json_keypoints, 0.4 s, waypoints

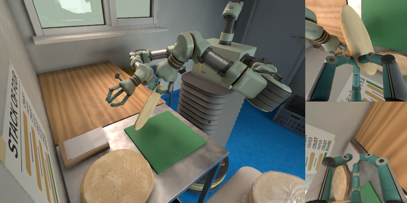R 658 -186 136, 88 -4 -47, -47 2 -88, 22, tips 0 -19 146, 16 10 147, -16 10 147. L 533 6 256, 24 -47 -85, -39 76 -53, 1, tips 0 15 132, 4 -2 133, -6 -2 132. Base. Camera 903 467 583, -52 -65 -55, -79 61 3
{"right": {"points": [551.7, -180.9, 192.3, 667.4, -186.4, 154.6, 647.8, -185.5, 117.6], "thumb": [0.0, -19.1, 146.5], "index": [16.3, 9.6, 146.5], "middle": [-16.3, 9.6, 146.5]}, "left": {"points": [503.2, 62.0, 358.1, 528.4, 14.2, 250.4, 536.8, -2.1, 261.8], "thumb": [0.0, 15.2, 132.4], "index": [4.4, -2.2, 132.8], "middle": [-5.6, -2.3, 132.5]}, "base": [0.0, 0.0, 0.000]}

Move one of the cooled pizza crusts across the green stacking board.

{"right": {"points": [551.5, -180.9, 192.4, 667.3, -186.4, 155.0, 647.5, -185.5, 117.5], "thumb": [0.0, -18.6, 146.1], "index": [16.9, 9.5, 146.2], "middle": [-16.9, 9.5, 146.2]}, "left": {"points": [504.4, 70.5, 342.7, 528.2, 25.4, 233.1, 539.4, 3.5, 248.4], "thumb": [0.0, -0.5, 120.7], "index": [-16.9, 9.9, 111.3], "middle": [16.0, 8.7, 111.2]}, "base": [0.0, 0.1, 0.000]}
